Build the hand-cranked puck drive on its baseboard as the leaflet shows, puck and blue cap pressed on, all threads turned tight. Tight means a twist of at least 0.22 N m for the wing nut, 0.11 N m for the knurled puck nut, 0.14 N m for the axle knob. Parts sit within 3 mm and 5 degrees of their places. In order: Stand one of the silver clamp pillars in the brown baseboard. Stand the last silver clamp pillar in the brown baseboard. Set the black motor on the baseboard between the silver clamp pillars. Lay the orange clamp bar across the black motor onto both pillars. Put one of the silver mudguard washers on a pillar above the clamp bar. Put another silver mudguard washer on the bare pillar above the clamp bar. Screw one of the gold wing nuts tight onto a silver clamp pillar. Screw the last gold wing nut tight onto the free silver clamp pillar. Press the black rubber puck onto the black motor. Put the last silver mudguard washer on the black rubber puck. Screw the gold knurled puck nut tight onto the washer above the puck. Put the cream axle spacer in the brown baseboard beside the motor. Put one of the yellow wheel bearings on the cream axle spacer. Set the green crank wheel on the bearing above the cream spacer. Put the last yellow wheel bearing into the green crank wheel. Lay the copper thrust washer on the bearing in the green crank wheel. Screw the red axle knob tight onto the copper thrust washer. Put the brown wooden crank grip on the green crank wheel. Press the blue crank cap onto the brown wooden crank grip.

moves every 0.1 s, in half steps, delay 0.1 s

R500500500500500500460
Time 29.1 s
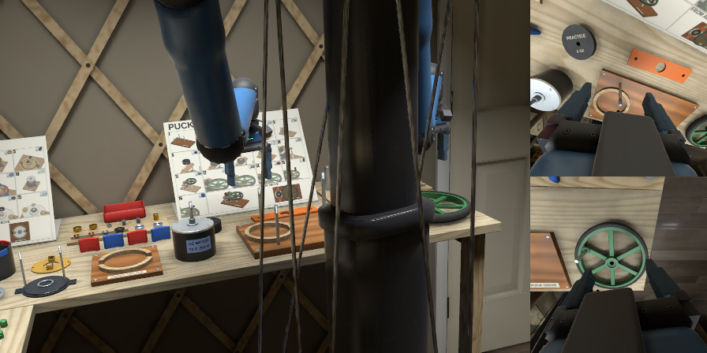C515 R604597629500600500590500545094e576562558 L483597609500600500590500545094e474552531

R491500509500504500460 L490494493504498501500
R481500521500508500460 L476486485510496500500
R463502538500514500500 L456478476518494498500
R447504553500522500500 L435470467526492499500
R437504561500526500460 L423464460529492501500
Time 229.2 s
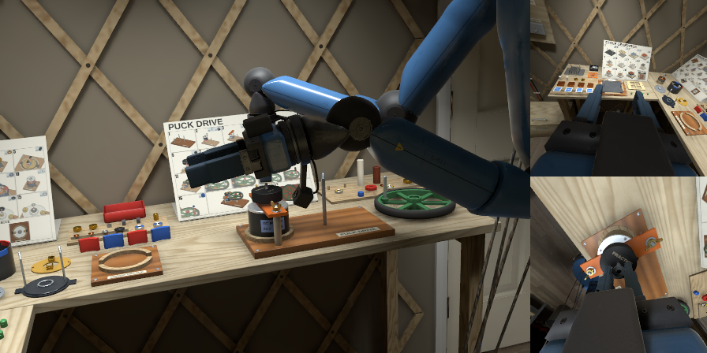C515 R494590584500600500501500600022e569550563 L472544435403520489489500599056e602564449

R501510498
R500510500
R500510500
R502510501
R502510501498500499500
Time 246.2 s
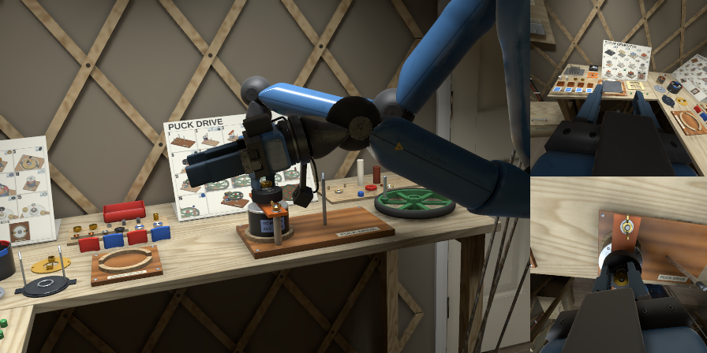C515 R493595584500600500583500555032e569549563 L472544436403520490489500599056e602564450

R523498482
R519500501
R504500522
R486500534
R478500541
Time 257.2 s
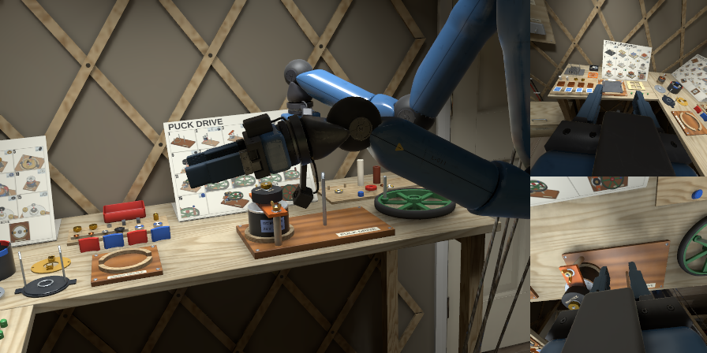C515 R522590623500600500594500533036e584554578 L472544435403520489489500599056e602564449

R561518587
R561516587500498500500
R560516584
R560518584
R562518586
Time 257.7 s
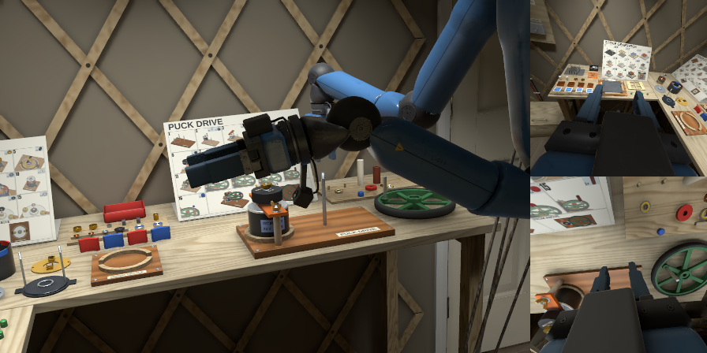C515 R538595646500600499594501534036e589552588 L472544435403520490489500599056e602564449

R559516586503498500500
R559516586
R560516584500498500500
R560518584
R557516582
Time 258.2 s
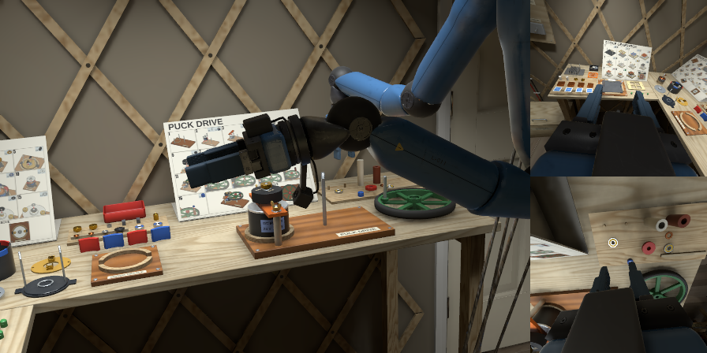C515 R555600670500600499593501536036e593545602 L472544435403520490489500599056e602564449

R552514576
R539512555
R524508532
R511504515
R506500509
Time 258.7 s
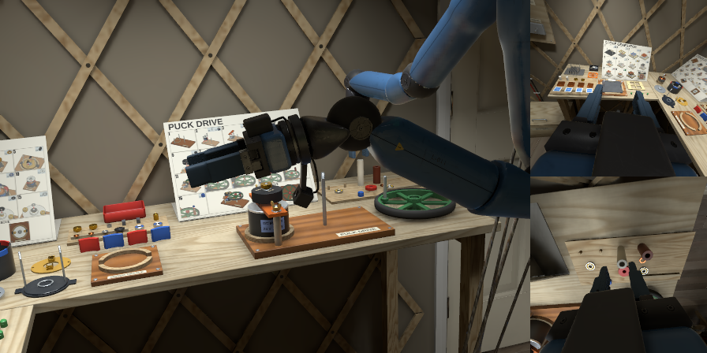C515 R566604686500600499593501536036e595537612 L472544435403520489489500599056e602564449

hold
hold
R500500500500498500500
hold
hold
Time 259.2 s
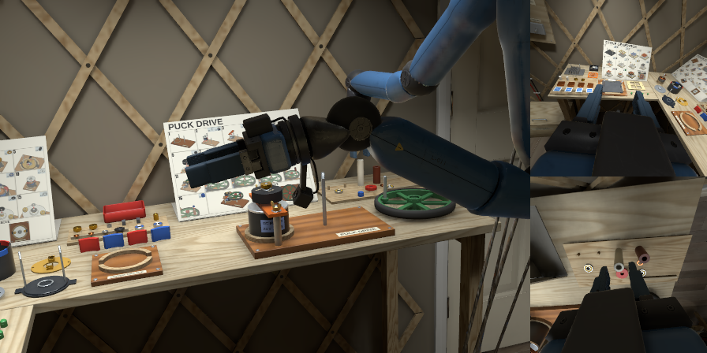C515 R567604686500600499593500536036e595536612 L472544435403520489489500599056e602564449

hold
R500502500
R500506500
R500508500
R500508500503500500500
R500508500
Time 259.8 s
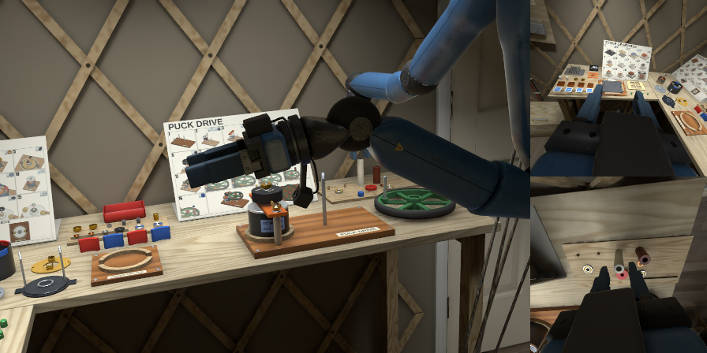C515 R567605686500600500593500536036e595536612 L472544435403520489489500599056e602564449

R500508497500500500500
R500508500
R500508500
R500508500
R500508500
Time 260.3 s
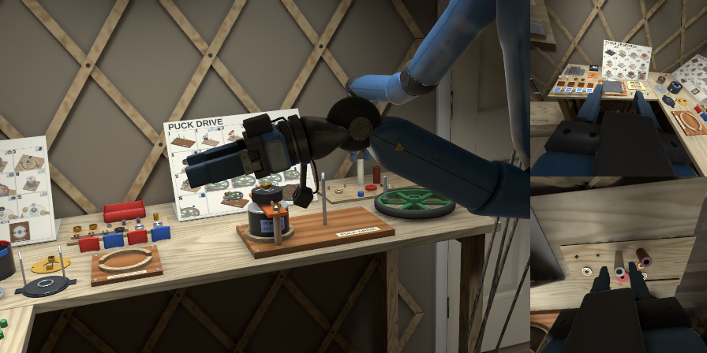C515 R567608686500600500593500536036e595536612 L472544435403520489489500599056e602564449

R500508500
R500508500
R500508500
R500506500
R500504500
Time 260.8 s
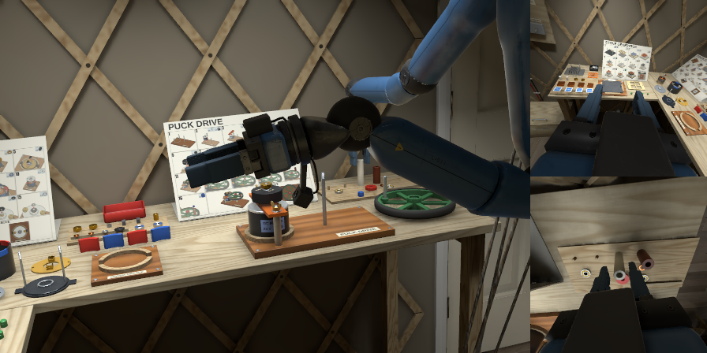C515 R567610686500600500593500536036e595535613 L472544435403520489489500599056e602564449

hold
hold
R501500498500500500464
hold
hold
hold
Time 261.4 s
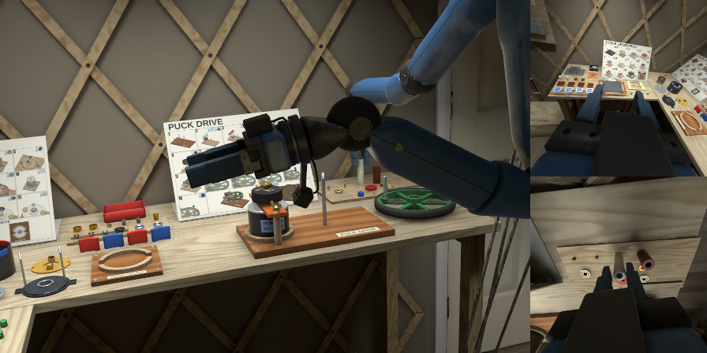C515 R567611686500600500593500536018e595535613 L472544435403520489489500599056e602564449

hold
hold
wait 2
R500480500
R500458500
R500440500
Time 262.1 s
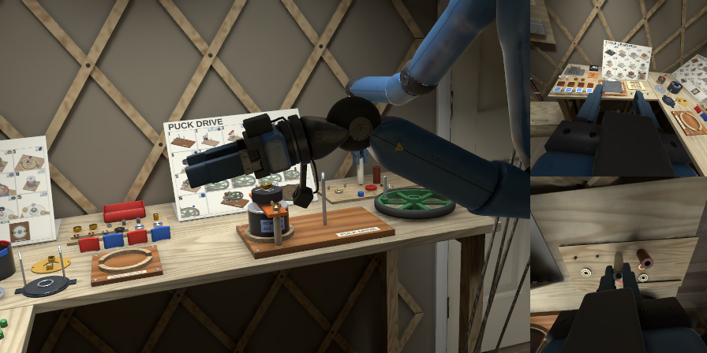C515 R567606686500600501593500536017e595537612 L472544435403520489489500599056e602564449

R501430498
R501438498
R500458500
R499478502
hold
